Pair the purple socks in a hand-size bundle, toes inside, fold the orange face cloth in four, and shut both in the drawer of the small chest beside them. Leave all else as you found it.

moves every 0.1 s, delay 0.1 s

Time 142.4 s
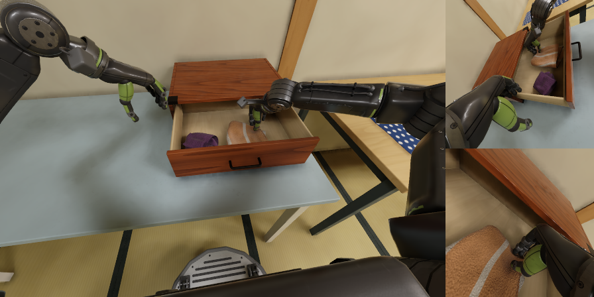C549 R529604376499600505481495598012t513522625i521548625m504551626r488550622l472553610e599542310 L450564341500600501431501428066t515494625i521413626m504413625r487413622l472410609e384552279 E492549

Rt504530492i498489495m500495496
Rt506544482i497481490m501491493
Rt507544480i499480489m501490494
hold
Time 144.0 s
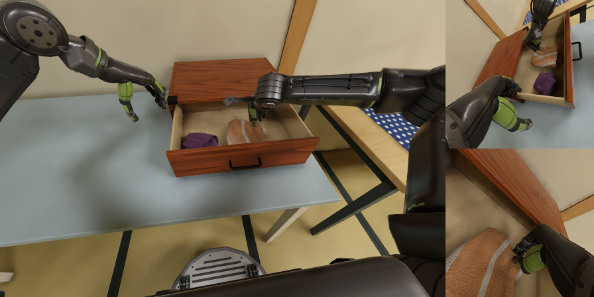C549 R527595369513599509492492599002t513532624i521548625m504549626r488547622l473548610e593535311 L450564340500600500431500428066t515494625i521413626m504413625r487413622l472410609e384552278 E492549

R488481487500509491500
R486482486499509491500
R486484486499509492500
R487487488500508493500
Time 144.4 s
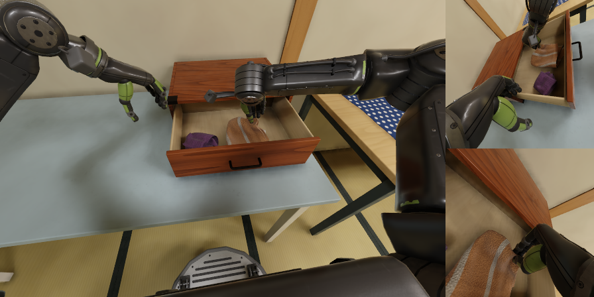C549 R522587364526596507504491600002t513532624i521548625m504549627r488547622l473548610e581528315 L450564341500600500431500428066t515494625i521413626m504413625r487413622l472410609e384552278 E492549

R489489490500507494500e474488504
R494493494499504496500
hold
R501500499
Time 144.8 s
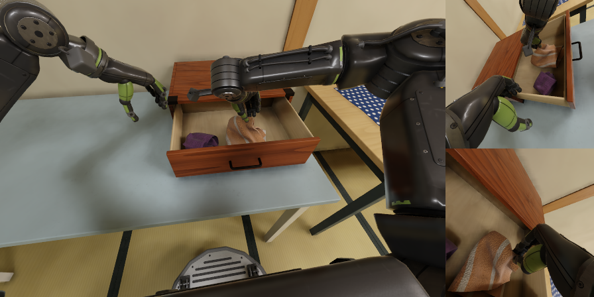C549 R518583360535594504513491599002t513532624i521547625m504549627r488547622l473548610e571524317 L450564340500600500431500428066t515494625i521413626m504413625r487413622l472410609e384552278 E492549

hold
hold
hold
hold
R507500502501498502500
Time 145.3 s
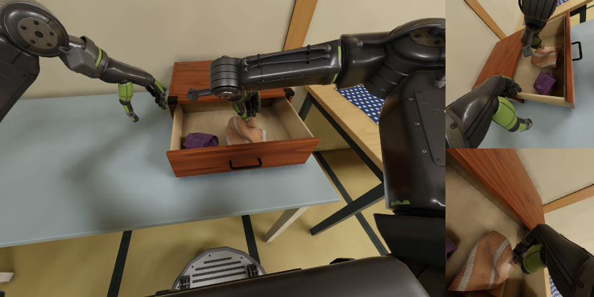C549 R518583360535594503513492599002t513532624i521547625m504549627r488547622l473548610e571524317 L450564340500600500431500428066t515494625i521413626m504413625r487413622l472410609e384552278 E492549

R513501504501496504500
R519503506500493505500
R522504507500492506500
R523505508500492507500
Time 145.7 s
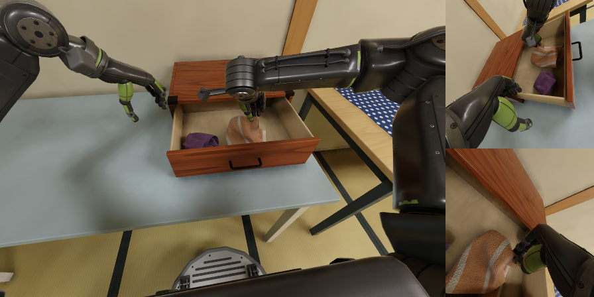C549 R523584362530595506506492599002t513532624i521548625m504549627r488547622l473548610e579526315 L450564340500600500431500428066t515494625i521413626m504413625r487413622l472410609e384552278 E492549

R521506508500492507500
R520507508500492506500
R518509508500493506500
R516511509500494507500
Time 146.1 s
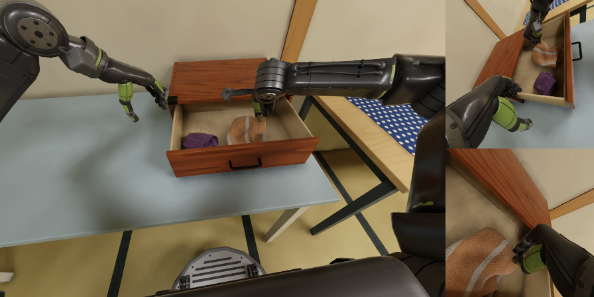C549 R532587366520598509495492600002t513532624i521548625m504549627r488547622l473548610e593531310 L450564341500600500431500428066t515494625i521413626m504413625r487413622l472410609e384552278 E492549

R515512508500495507500e519510489
R514512508500495506500
R512513508500495506500
R510514507500496506500t507541479
